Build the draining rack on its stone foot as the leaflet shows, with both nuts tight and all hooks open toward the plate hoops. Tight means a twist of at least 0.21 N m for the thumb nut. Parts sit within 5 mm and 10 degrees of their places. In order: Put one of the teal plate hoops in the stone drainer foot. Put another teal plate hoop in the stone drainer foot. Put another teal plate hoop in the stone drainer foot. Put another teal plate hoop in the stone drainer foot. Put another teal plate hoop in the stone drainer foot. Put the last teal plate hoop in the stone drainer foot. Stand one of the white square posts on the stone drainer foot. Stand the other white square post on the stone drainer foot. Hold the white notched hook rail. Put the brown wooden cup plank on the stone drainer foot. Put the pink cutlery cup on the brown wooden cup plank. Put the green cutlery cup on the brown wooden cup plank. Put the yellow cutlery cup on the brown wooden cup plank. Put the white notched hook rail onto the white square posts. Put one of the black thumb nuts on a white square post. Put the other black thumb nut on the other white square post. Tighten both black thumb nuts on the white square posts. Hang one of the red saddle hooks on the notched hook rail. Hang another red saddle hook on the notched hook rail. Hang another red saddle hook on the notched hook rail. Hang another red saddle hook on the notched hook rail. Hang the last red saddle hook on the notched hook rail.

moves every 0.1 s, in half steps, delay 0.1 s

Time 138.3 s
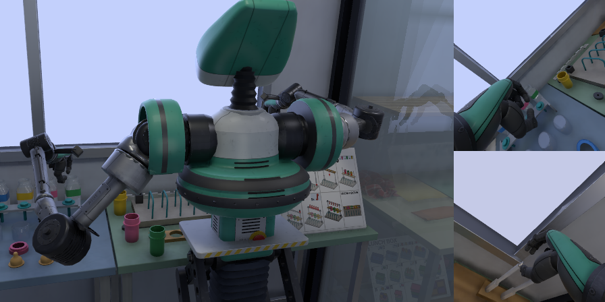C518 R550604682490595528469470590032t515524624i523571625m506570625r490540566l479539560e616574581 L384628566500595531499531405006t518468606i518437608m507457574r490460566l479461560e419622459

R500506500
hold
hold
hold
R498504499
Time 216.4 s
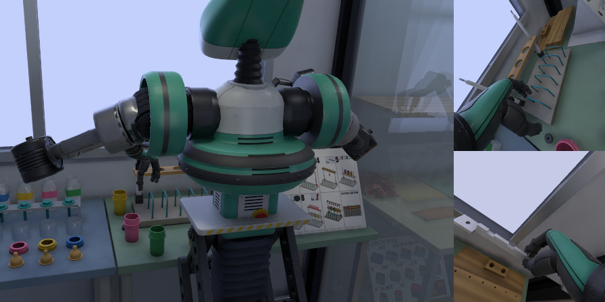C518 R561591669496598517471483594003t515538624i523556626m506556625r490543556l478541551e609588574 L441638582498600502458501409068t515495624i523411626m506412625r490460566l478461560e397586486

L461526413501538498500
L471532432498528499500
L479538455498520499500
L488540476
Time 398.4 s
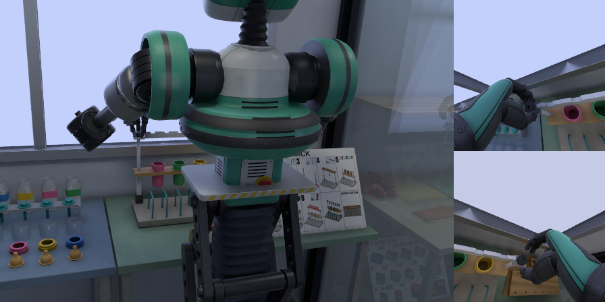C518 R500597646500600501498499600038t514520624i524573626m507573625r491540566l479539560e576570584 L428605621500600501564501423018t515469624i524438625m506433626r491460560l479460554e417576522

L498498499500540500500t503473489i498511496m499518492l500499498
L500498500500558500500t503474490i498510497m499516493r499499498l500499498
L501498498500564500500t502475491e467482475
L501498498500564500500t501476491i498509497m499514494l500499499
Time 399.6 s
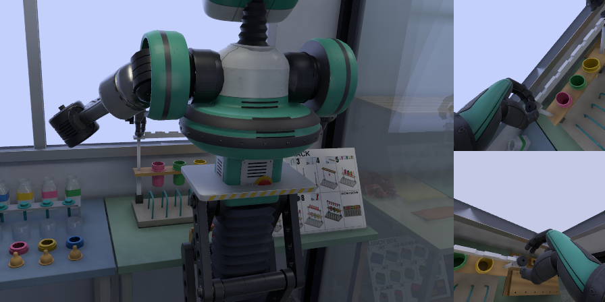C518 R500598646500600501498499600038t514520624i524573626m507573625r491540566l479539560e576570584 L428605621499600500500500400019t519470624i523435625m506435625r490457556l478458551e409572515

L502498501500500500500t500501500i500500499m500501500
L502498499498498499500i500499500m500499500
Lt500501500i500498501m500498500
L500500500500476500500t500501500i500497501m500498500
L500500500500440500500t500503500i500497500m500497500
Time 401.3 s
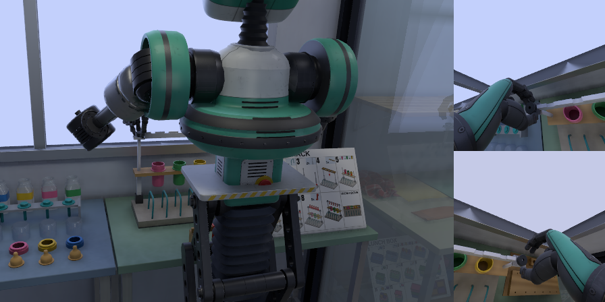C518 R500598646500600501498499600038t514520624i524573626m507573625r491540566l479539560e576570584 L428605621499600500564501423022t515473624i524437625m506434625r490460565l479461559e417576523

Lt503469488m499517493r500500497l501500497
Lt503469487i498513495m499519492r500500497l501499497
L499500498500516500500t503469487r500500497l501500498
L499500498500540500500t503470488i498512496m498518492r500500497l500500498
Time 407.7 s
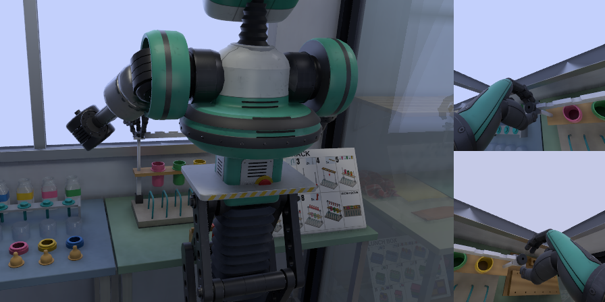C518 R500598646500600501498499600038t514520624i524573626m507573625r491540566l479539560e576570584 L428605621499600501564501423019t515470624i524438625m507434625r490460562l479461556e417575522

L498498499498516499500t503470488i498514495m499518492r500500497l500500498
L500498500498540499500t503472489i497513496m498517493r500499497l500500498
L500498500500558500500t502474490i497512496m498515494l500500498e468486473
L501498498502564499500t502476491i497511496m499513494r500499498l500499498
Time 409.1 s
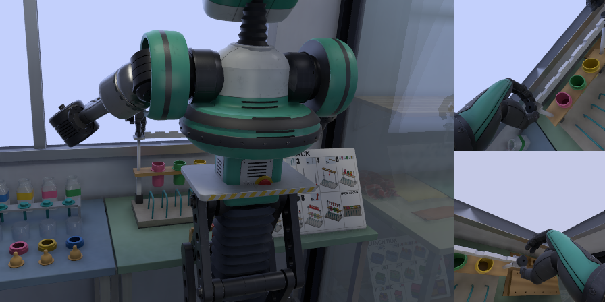C518 R500598646500600501498499600038t514520624i524573626m507573625r491540566l479539560e576570584 L428605621499600500501500400020t519471624i523436625m507436625r490457556l478458551e409571515

Lt500501500i500498500m500499500
L500498500500476500500t500502500i500498500m500498500
L498500499500440500500t500503500i500496500m500497500
L500500500500416500500t498505500i500494500m500494500r500501502l500502504
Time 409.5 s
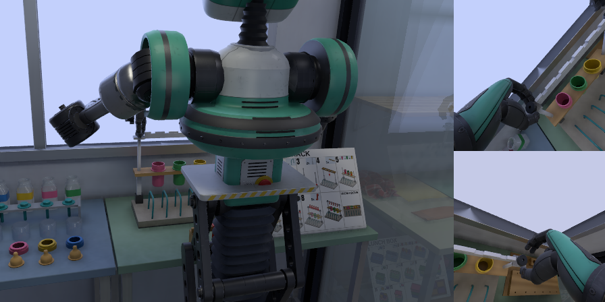C518 R500597646500600501498499600038t514520624i524573626m507573625r491540566l479539560e576570584 L428605621500600500508500400025t519474625i523434625m507434626r490458556l478458551e410572516

L502500501498408499500t497504500r500501506l500501503
L502500501498430501500r500501505l501502506
L500500500499466502500t498498500i501501500m500501500r500501507l501502505
L498500499499490502500t498494500i501507500m500507500l501501505
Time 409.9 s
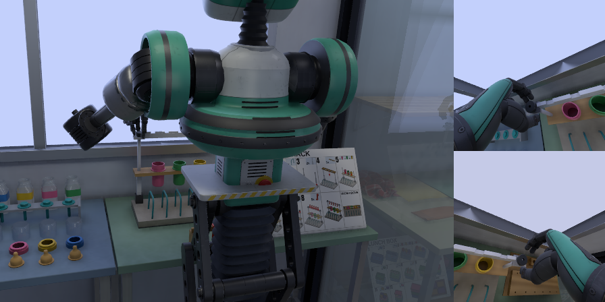C518 R501598646500600501498499600038t514520624i524573626m507573625r491540566l479539560e576570584 L428605621500600500563500422035t516478625i523428625m507428626r490459561l478460556e417575522

Lt499494500i500511500m500511500
Lt500495500i500506500m500506500
L501500498500502500500t500499500i500501500m500501500
L502500501t501484496i499505498m499506497r500500499l500500499
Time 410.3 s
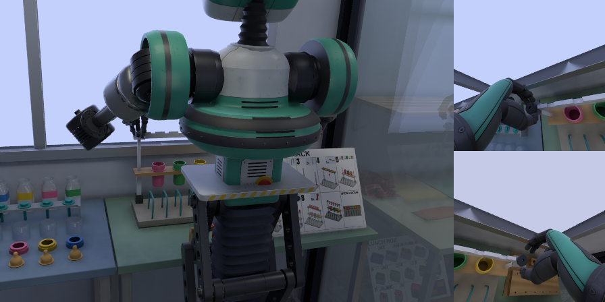C518 R500597646500600501498499600038t514520624i524573626m507573625r491540566l479539560e576570584 L428605621499600500564501424024t515475625i524437626m507435626r490460566l479461559e417575523

Lt502472490i498512496m499513494r500500497l500500497
L500500500t503468487i498515494m499516492l501500497
Lt503471488i498514495r500500497
Lt503471489i498514495m499518492r500500497l501499498
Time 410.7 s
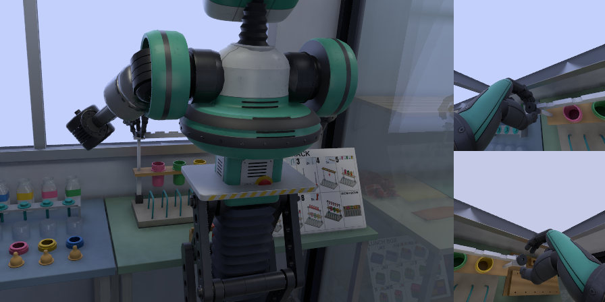C518 R500598646500600501498499600038t514520624i524573626m507573625r491540566l479539560e576570584 L428605621499600500564501423019t515471624i524438625m507434626r490460563l479461557e417575522

Lt503472489l501500498
L501498498500514500500i497513496r500500497l500500498
L500498500500540500500t503473490i497511496m499517493l500500498e474488481
L500498500500558500500t502475491m499516493r500499497l500500498
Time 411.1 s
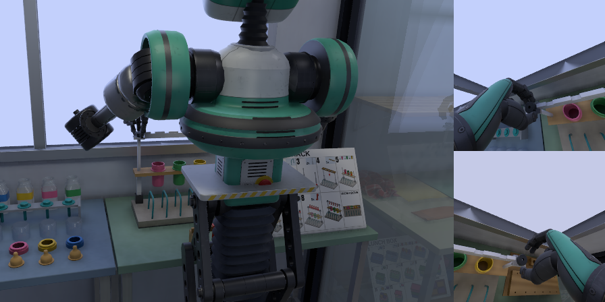C518 R500598646500600501498499600038t514520624i524573626m507573625r491540566l479539560e576570584 L428605621499600500557501418019t515471624i524438625m507435626r490460560l479461554e416575522

L499498498500564500500t502476491i498511496m499514494l500499498
L501498498501564498500t501477492m499513495
L500498500501564498500i498511497m499512495r500499499l500499499
L500498500502548499500t500478493l500499499
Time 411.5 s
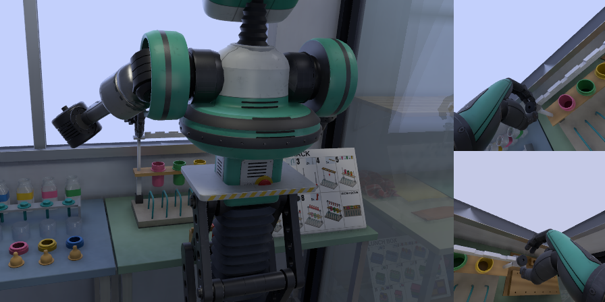C518 R500597646500600501498499600038t514520624i524573626m507573625r491540566l479539560e576570584 L428605621499600500510500400019t517471624i523437625m506436625r490459557l479459552e410572516

Lr500499499
L502498501500506500500t498478493r499499499l500499499
L502498501
Lt497479493m500510496r500499499
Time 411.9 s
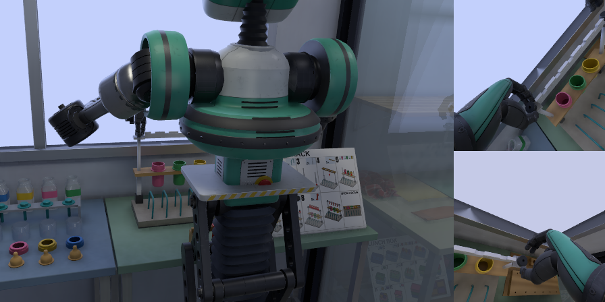C518 R500597646500600501498499600038t514520624i524573626m507573625r491540566l479539560e576570584 L428605621499600500500500400020t518471624i523436626m505437625r490458556l478458551e409571515

Lt497480493i499511496
L501498498500500500500t498490497i500505498m500505498
L501498498500498500500t501500500i500499500m500501500r500501500
Lt500501500m500499500
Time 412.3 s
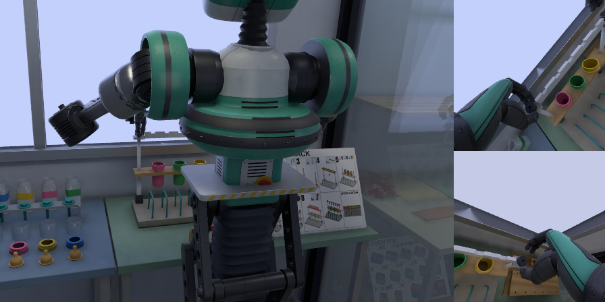C518 R500598646500600501498499600038t514520624i524573626m507573625r491540566l479539560e576570584 L428605621499600500500500400021t517472624i523436625m505436626r490457556l478458551e409571515

L502500501500498500500t500501500i500498500m500499500
L500500500500476500500t500502500i500498500m500498499
L500500500498440499500t500503500i500497500m500497499
L500500500498416499500t499506500i500494500m500493500r500502502l500500503
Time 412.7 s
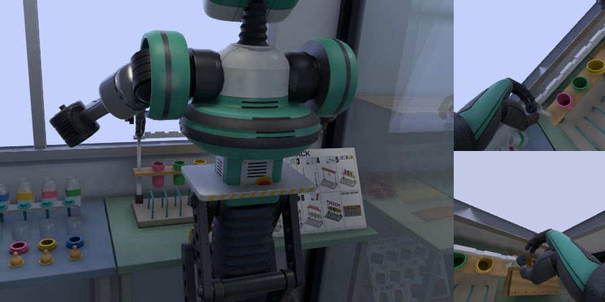C518 R500597646500600501498499600038t514520624i524573626m507573625r491540566l479539560e576570584 L428605621500600500521500402027t518475625i523433626m505433625r490458556l478458551e411572517

L502500501500408500500t498504500m501495500r500501506l500501503
L502500499499430502500i501497500r500501505l501502506
L502500501499466502500t498498500i501501500m501501500r500500508l501502507
Lt499493500i501507500m500506500
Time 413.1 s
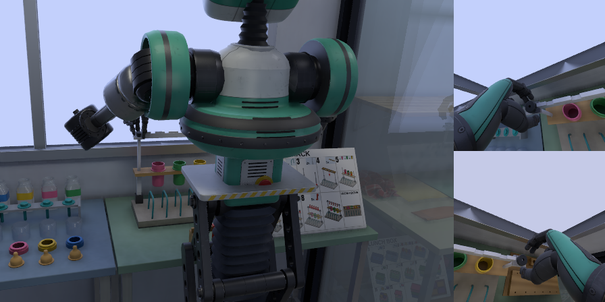C518 R501598646500600501498499600038t514520624i524573626m507573625r491540566l479539560e576570584 L428605621500600500563500422035t516479625i523428626m506428625r490460561l478460556e416575522

Li500511500m500510500
L499498498t500494500i500506500m500505500
Lt500499500m500501500
Lt501484495i499506497m499506497r500500498l500500499
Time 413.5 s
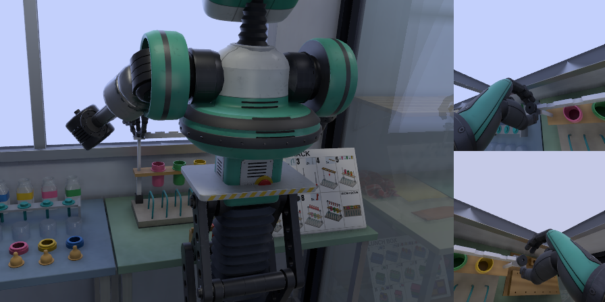C518 R500597646500600501498499600038t514520624i524573626m507573625r491540566l479539560e576570584 L428605621499600500564501423023t515474625i524436626m507434626r490460566l479461560e417575523

L500500500t503473490i498513495m499512494r500500497l500500497
Lt503468487i497515495m499516493
Lt503470488r500500497l501500497
Lt503469487i498515495m499518492r500500497
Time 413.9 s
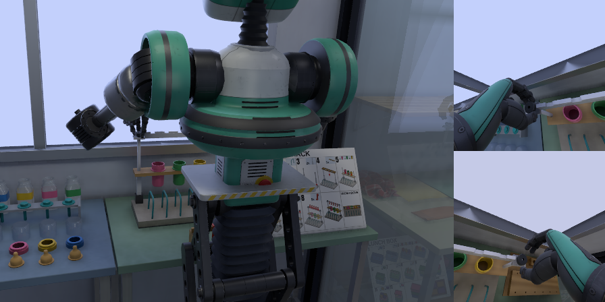C518 R500598646500600501498499600038t514520624i524573626m507573625r491540566l479539560e576570584 L428605621499600500564501423019t515470624i524438625m506434625r490460563l479461557e417575523

Lt503470488r500500497l501499498
L499498498500516500500t503472489i498513495r500500497l500500498
L498498499500540500500t503474490i497511496m500517493l500500498e473488478
L498498499500556500500t503475491i497510497m500515494r500499497l500500498
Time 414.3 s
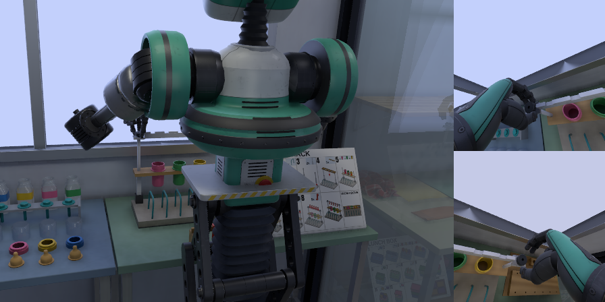C518 R501598646500600501498499600038t514520624i524573626m507573625r491540566l479539560e576570584 L428605621499600500557501418018t515470624i524439625m505435625r491460560l479460554e416575522

L499498498500562500500t502477492m500513495l500499498
L501498498501564498500i498510496m500511495l500499498
L500498500501564498500t500479492i499510496r499499499
L500498500502548499500t499480493i499510497m500510496l500499499
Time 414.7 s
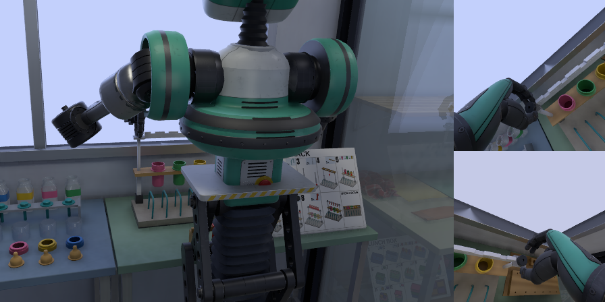C518 R500597646500600501498499600038t514520624i524573626m507573625r491540566l479539560e576570584 L428605621499600500510500401019t518470624i523437625m506436625r490459557l479459552e409571516

L500498500502524499500t498479493r499499499
L502498499500508500500t497477492i498514496m500511496r500499499
Lt496477491m500511495r500498499
Lt496477492
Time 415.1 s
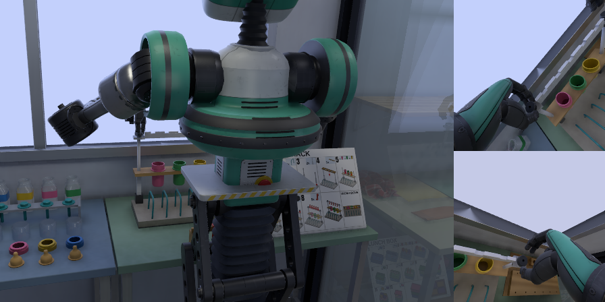C518 R500598646500600501498499600038t514520624i524573626m507573625r491540566l479539560e576570584 L428605621499600500500500400019t519470624i523436626m506436625r490458556l478458551e409571515

Lt497488497i500507498m500505498r499500500
L502498501500500500500t501500500i501500500m500500501r500501500
L502498501500498500500t500501500i500499500m500499500
Lt500501500i500498500m500498500
L500500500498478499500t500501500i500497500m500498499
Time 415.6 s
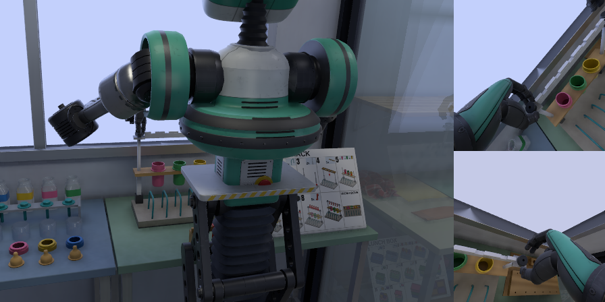C518 R500597646500600501498499600038t514520624i524573626m507573625r491540566l479539560e576570584 L428605621499600501501501400023t519473625i523435626m506435626r490458556l478458551e409571515

L500500500498444499500t500502500i500496500m500497500
L501500498500418500500t499506500i500493500m500494500r500500503l500501503
L501500498500408500500t497505500i500495500m500495500r500501503
L500500500499426502500m501497500r500502507l501502506
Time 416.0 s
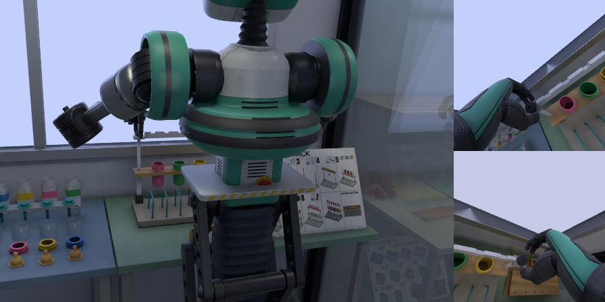C518 R500597646500600501498499600038t514520624i524573626m507573625r491540566l479539560e576570584 L428605621500600500543500410032t518476625i523429626m506430626r490458558l478459553e414574520

L500500500499462502500r500501505
Lt499494500i500507500m500506500r500501506l501501505
L498500499t499493500m500511500
Li500507500m500506500r500500502
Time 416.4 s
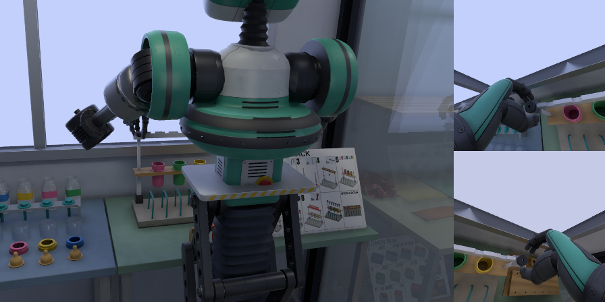C518 R500598646500600501498499600038t514520624i524573626m507573625r491540566l479539560e576570584 L428605621499600501564501423029t516475625i523431626m506431626r490460565l479461559e417575522

Lt499498500i500506500m500506500
Lt501487496i499507498m500506497r500499499l500500499
Lt502474491i499512495m499512494r500500497l500500497
Lt503468487i498513494m499514492
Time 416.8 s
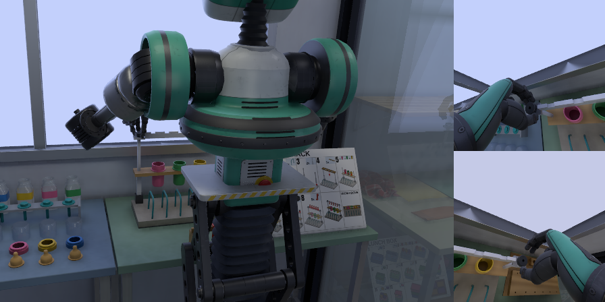C518 R500597646500600501498499600038t514520624i524573626m507573625r491540566l479539560e576570584 L428605621499600501564501423022t515473625i523437626m506435626r490460566l479461559e417575522

Lt502474491i498510496m499514494r500500497l501500497
Lt503473490i498511496m499516493r500500497
Lt503471489i498512496m500517493r500500497l501499498
L501498498498514499500t503472489r500500497l500500498
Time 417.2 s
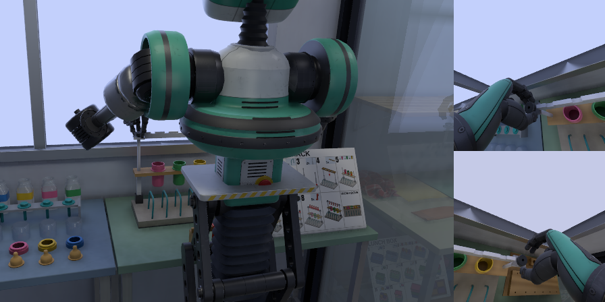C518 R500598646500600501498499600038t514520624i524573626m507573625r491540566l479539560e576570584 L428605621499600501564501423019t515471624i523438625m506434626r490460561l479461555e417575522

L500498500498538499500t503473489i498511496l500500498
L498498499500556500500t502474490m499515493r500499497l500500498e468486473
L499498498502562499500t500478492i499510497m499512495l500499498
L501498498502564499500t500476491i499512496m499513494
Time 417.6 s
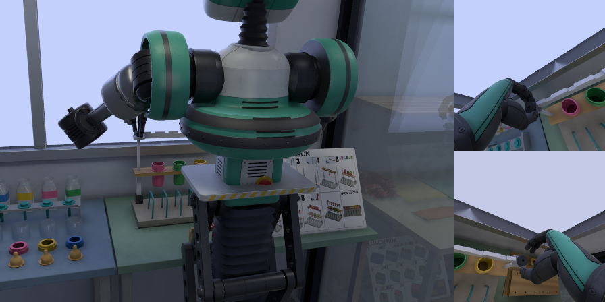C518 R500598646500600501498499600038t514520624i524573626m507573625r491540566l479539560e576570584 L428605621499600500533500406019t518470624i523437625m507436625r490459558l479460552e411573518

L500498500501564498500t499476491i499511496r499499499l500499499
L500496500500550500500t499477491l500499499
Lm499512495r500499499
L502498501502508499500
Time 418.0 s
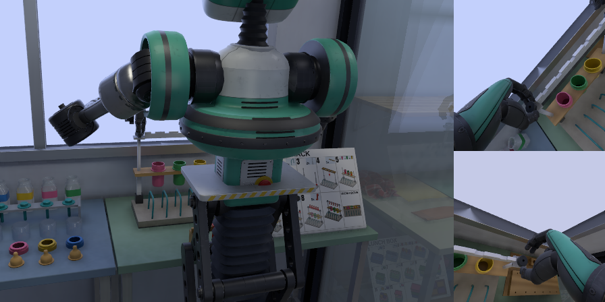C518 R500598646500600501498499600038t514520624i524573626m507573625r491540566l479539560e576570584 L428605621499600500501500400019t520470624i523436625m507436625r490458557l478459551e409571516

Lt495476491i498514496r500498499
hold
hold
L502498501498500499500t497487497i500507498m500506498r500501500
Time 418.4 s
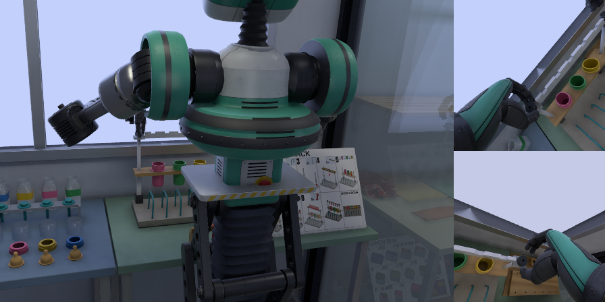C518 R500597646500600501498499600038t514520624i524573626m507573625r491540566l479539560e576570584 L428605621499600501500501400019t520470624i523436626m506436625r490457556l478459551e409571515

L502498501498498499500t501500500i501500500m500501500
Lt500501500i500499500m500499500
L502498499500494500500t500501500i500498500m500498500
L501500498500462500500t500501500i500497500
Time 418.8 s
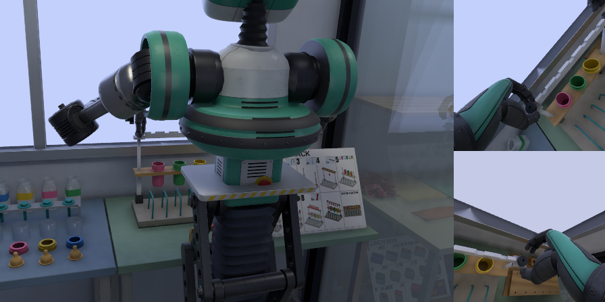C518 R500598646500600501498499600038t514520624i524573626m507573625r491540566l479539560e576570584 L428605621500600500502500400022t520473624i523435626m506435625r490458556l478459551e409571516

L501500498498428499500t500502500i500496500m500498500
L500500500498410501500t498505500i500494500m500494500r500501504l500500502
L500500500499412502500t497505500m500495500r500501503l500501503
L500500500499442502500t496503500r500501507l501502506
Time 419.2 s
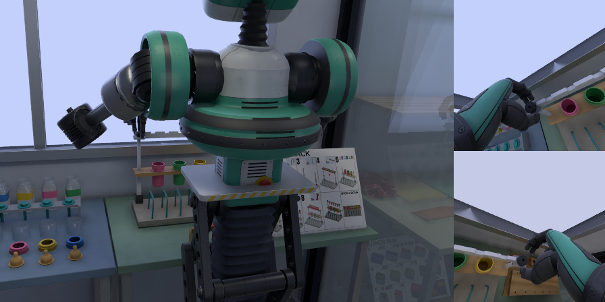C518 R500597646500600501498499600038t514520624i524573626m507573625r491540566l479539560e576570584 L428605621500600500550500414031t519476624i523430626m506430625r490459558l478459552e413574519

Lt497496500i501504500m500504500r500501507l501502507
Lt498494500i500510500m500509500
Li500506500m500505500
Lt499495500i500506500m500506500
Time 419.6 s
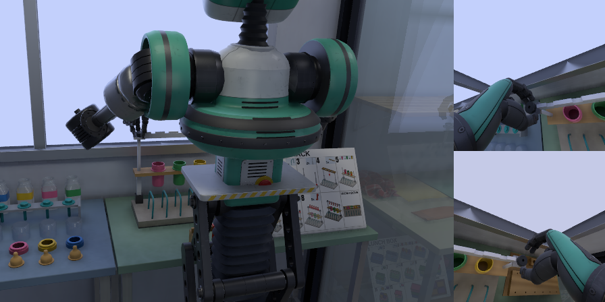C518 R500598646500600501498499600038t514520624i524573626m507573625r491540566l479539560e576570584 L428605621500600500564500423024t515474624i524435626m506434626r490460565l479461559e417575523

Lt500493498i500503499m500504498
Lt501480493i499510496m500510495r500500498l500500498
Lt503468487i498515494m499516492r500500497
Lt503470488l501500497
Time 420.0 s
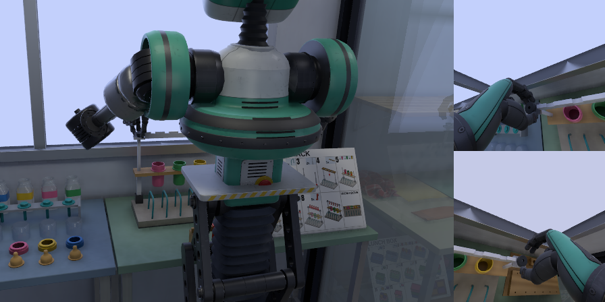C518 R500598646500600501498499600038t514520624i524573626m507573625r491540566l479539560e576570584 L428605621499600500564500423020t516471624i524438625m507434625r490460565l479461559e417575523

Lt503469487i497514495m499519492r500500497
Lr500500497l501499497
L498498499500504500500t503471488i497512496m499518492r500500497
L498498499500526500500t502473489i498512496r500500497l500500498e481490487
L498498499500548500500t502474490i498511496m499516493r500499497l500500498
